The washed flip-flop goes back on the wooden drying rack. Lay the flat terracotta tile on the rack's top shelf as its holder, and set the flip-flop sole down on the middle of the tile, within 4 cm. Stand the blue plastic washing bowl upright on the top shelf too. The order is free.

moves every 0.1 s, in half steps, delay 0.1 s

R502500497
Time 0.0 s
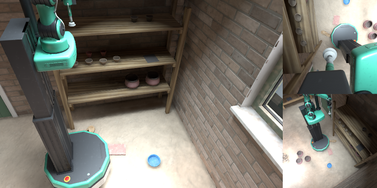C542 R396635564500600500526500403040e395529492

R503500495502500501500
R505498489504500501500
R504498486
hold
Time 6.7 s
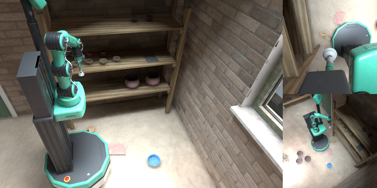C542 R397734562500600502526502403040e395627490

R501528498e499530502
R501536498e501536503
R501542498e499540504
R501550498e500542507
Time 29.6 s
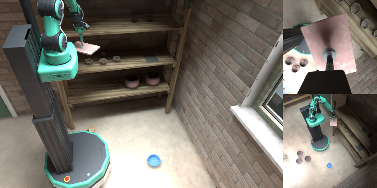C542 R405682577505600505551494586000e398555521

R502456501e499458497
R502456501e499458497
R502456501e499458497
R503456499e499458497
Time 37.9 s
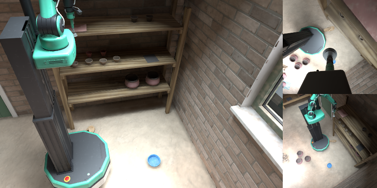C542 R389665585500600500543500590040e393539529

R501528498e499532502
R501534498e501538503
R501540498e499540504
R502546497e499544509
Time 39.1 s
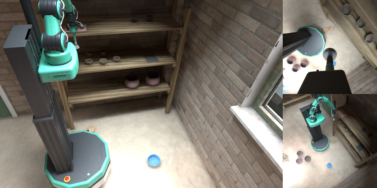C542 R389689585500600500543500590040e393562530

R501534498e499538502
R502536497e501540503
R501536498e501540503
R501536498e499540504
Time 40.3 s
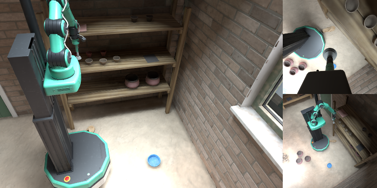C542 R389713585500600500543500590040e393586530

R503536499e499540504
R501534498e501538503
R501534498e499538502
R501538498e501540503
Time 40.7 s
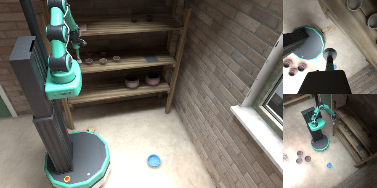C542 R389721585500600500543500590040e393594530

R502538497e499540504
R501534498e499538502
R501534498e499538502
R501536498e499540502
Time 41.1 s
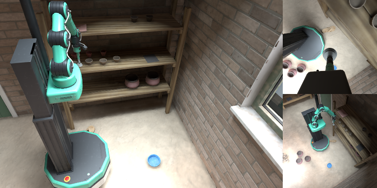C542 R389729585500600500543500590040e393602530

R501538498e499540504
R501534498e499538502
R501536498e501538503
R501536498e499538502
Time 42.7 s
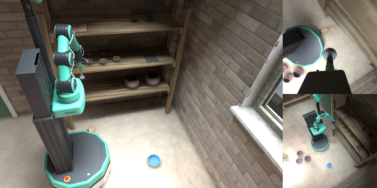C542 R389760585500600500543500590040e393634530

R501512498e499520497
R501508498
hold
R501502498
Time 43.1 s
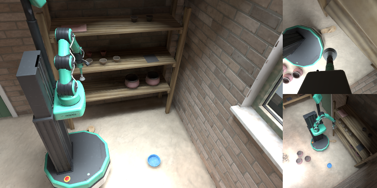C542 R389764585500600500543500590040e393638529

hold
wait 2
R501506498e499510502
R501514498e499518502
R501522498e499526502
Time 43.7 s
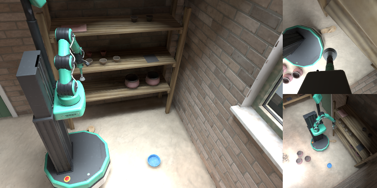C542 R389764585500600500543500590040e393639529

R501528498e499530502
R501536498e499536504
R501542498e500540507
R501544498e499542509
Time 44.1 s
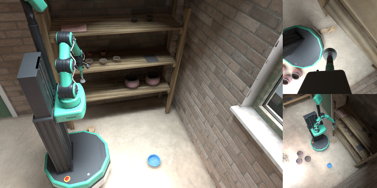C542 R389771585500600500543500590040e393645530

R501540498e498540506
R501536498e501538503
R501534498e499538502
R501534498e499538502
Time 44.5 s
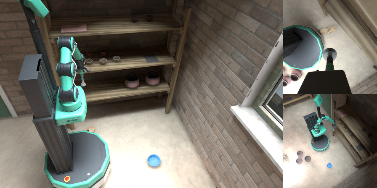C542 R389780585500600500543500590040e393653530

R500532500e499536502
R500532500e499536502
R501534498e499536502
R501534498e501538503
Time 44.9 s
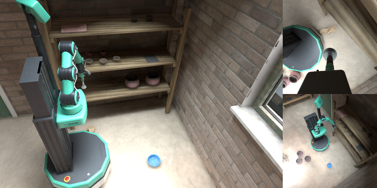C542 R389787585500600500543500590040e393661530

R501536498e501538503
R501536498e499538504
R501534498e501536503
R501534498e501536503
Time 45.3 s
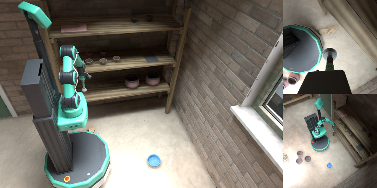C542 R389795585500600500543500590040e392669530

R501534498e499536502
R501530498e499536502
R500532500e499536502
R500534500e499536502
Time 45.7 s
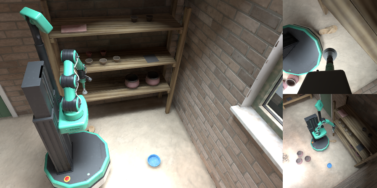C542 R389803585500600500543500590040e393676530

R501536498e499538504
R501534498e501536503
R501532498e499536502
R501532498e499536502
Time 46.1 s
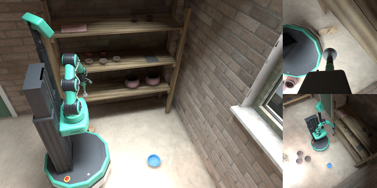C542 R389810585500600500543500590040e393684530

R501532498e499536502
R500534500e501536503
R500532500e499536502
R501534498e501536503
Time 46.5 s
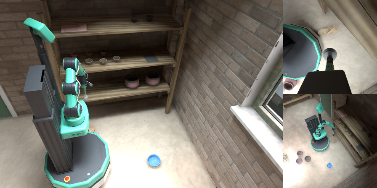C542 R389818585500600500543500590040e393691530

R501534498e501536503
R501534498e501536503
R500532500e499536502
R500532500e499536502
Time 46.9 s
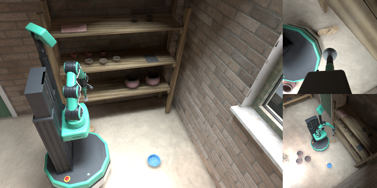C542 R389825585500600500543500590040e392698530

R501536498e501538503
R501534498e499536502
R501534498e501536503
R500532500e501536503
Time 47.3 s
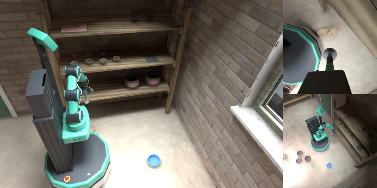C542 R389833585500600500543500590040e393706530

R500532500e499536502
R501532498e499536502
R501532498e499536502
R503534499e501536503
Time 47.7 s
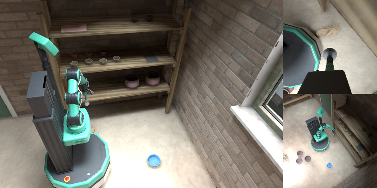C542 R389840585500600500543500590040e392713530

R500534500e501536503
R501532498e500536500
R500524500e501532496
R501514498e501524496
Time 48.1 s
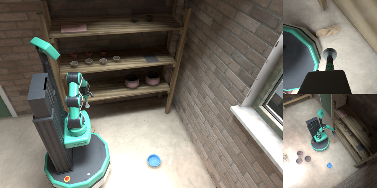C542 R389847585500600500543500590040e393721530

R501508498e501514498
hold
hold
R500500500
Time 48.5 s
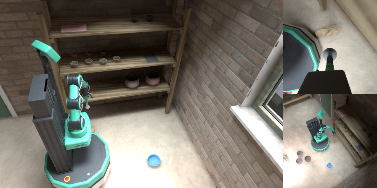C542 R389849585500600500543500590040e393724529

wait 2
R498512496500508500500
R496524495498518499500
R494538491498526499500
R491544492499530497500
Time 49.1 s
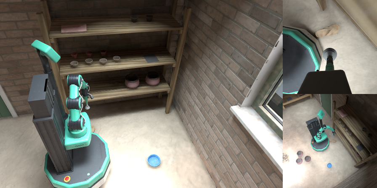C542 R389852585500600499549501587040e392725531

R490550489499534497500
R489552491499536497500
R489554491499538497500
R490554489499538497500
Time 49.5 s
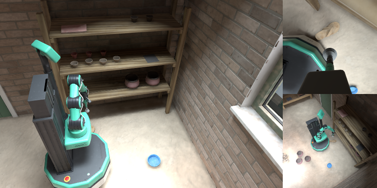C542 R386863583502600498569500573040e390730537

R490554489499538497500
R489554491499536497500
R488554490499536497500
R489554488501538498500
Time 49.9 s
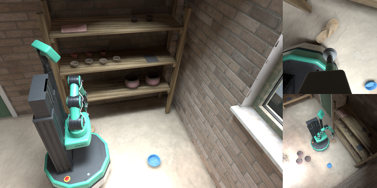C542 R384875581503600496586499551040e387737543

R490552489501538498500
R490554489501538496500
R489554491501536496500
R489554491501536496500
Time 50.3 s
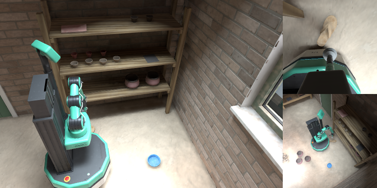C542 R382886579504600494597497524040e384746549

R489552491502538497500
R490552489502538497500
R490552489501536496500
R489554491501536496500
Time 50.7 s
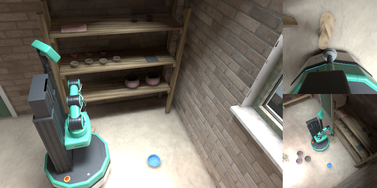C542 R379898576506600493600494497040e381755553

R488556490502536497500
R489556488502538497500
R490556489503538495500
R489560491502538494500
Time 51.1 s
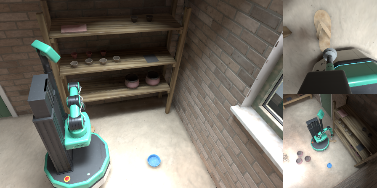C542 R377910574507599492595491470040e378766557

R489564491502536494500
R489566491503536495500
R490572489503534495500
R491574492503532495500
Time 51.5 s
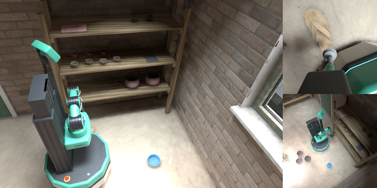C542 R374924572509599490583487445040e374779558

R493574493502524497500
R496566495503516499500
R498552499
R500538500
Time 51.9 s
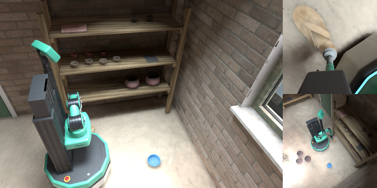C542 R373940571510599489571485431040e372795558

R500520500502500501500
hold
hold
R500498500
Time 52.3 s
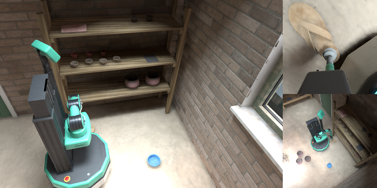C542 R373945571510599490570486430040e372800558

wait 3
R499498502
hold
hold
R500500500
hold
R500508500
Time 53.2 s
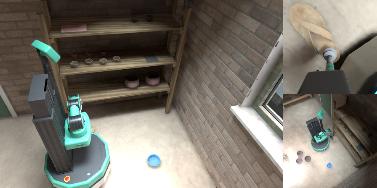C542 R372945571510599490570486430040e372800558

R499522497
R499534494
R496540495
R498540496
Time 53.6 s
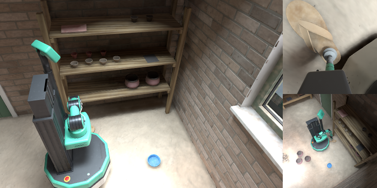C542 R372950571510599490570486430040e372805557

R499536497
R499528497
R502522497
R502516497502500501460
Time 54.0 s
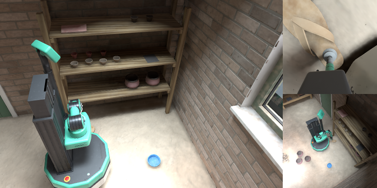C542 R372958570510599490570486430040e372813555

Re497510505
R500504500
hold
hold
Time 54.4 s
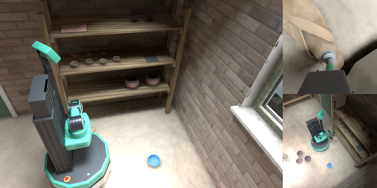C542 R372960569509599491570487430000e373815556

hold
hold
hold
hold
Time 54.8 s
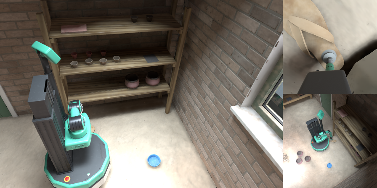C542 R372960569509599491570487430000e373815556

R498492513
R498486529
R497482553498496499500
R501478558498492499500
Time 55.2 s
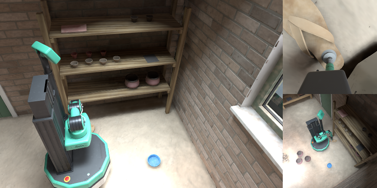C542 R372958574509599491570487430000e373814556

R512460551499480502500
R525442535499470504500
R531432525499464504500
R533432519499464504500
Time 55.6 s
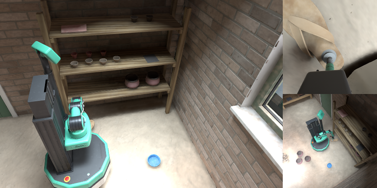C542 R376949583508599492581489443000e376809559

R533432515499464504500
R533430515499462504500
R533430515499462502500
R533432515499464502500
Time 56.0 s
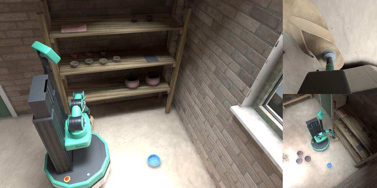C542 R383934587506600495594493468000e383793562

R536432514501464503500
R536432514501462503500
R536432511502462501500
R536432511502462501500
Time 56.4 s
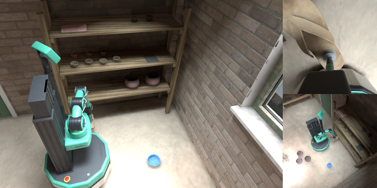C542 R390919590504600497600495495000e389779562

R537432510502462501500
R538432511502462501500
R538432511503464499500
R537432510503464499500e524440482
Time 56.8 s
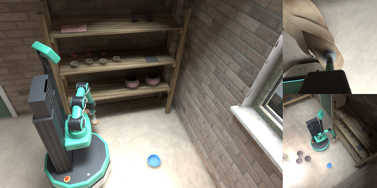C542 R398904592503600500597497523000e395765559

R538432508503462499500e525442480
R539434509503462499500e522446476
R540434505504464498500
R539430506504464498500
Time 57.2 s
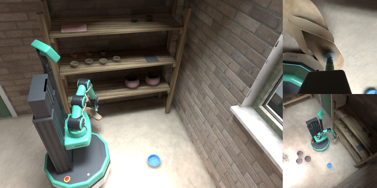C542 R407890594503600503587496549000e401753554

R540430505504462498500
R540432505502462497500
R540432505502462497500
R541432503504462498500
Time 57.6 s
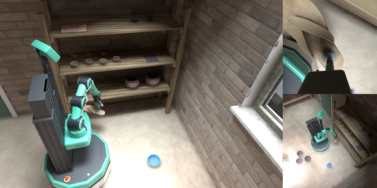C542 R415875595503600506570493571000e405742547

R542434501505464496500
R541432503505464496500
R538436501503466495500
R538438501503466495500
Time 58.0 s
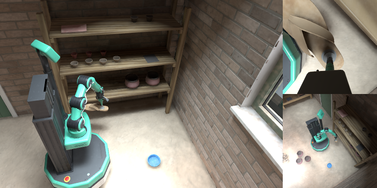C542 R424860595503599510548490587000e408733539

R533446500503470495500
R527456499502476497500
R523468498502482497500
R516474501501488498500
